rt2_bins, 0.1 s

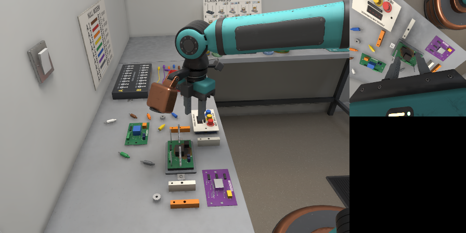R 603 -34 955, 0 -1 -100, -92 40 0, 41. Base. Camera 422 576 1372, 31 -77 -56, -94 -35 -4

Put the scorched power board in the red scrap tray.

0 133 134 124 129 128 142 160 128 128 128
